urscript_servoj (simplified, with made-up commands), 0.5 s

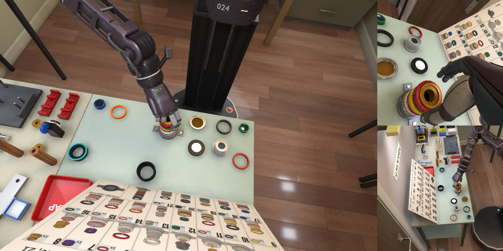R joints 102 61 -121 126 62 -36 33, 429 -135 107, 0 0 -100, 71 71 0, 63, tips 13 1 105, 20 77 105, 6 77 106, -8 34 52, -18 32 48. Torso joints 667. Base. Camera 712 -69 621, -46 0 -89, -16 98 8
servoj([1.7819, 1.0604, -2.1192, 2.2037, 1.0739, -0.6365, 0.5824])
rq_move(55)
set_thumb([0.013, 0.001, 0.105])
set_index([0.020, 0.077, 0.105])
set_middle([0.006, 0.077, 0.106])
set_ring([-0.008, 0.034, 0.052])
set_little([-0.018, 0.032, 0.048])
set_torso([0.667])
set_base([0.000, 0.000, 0.0000])

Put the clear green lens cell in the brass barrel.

servoj([1.7536, 0.9603, -2.0425, 2.2649, 0.9841, -0.7341, 0.7767])
rq_move(93)
set_thumb([0.013, 0.009, 0.105])
set_index([0.020, 0.070, 0.106])
set_middle([0.006, 0.069, 0.106])
set_ring([-0.008, 0.034, 0.055])
set_little([-0.018, 0.033, 0.049])
set_base([0.000, 0.000, 0.0001])
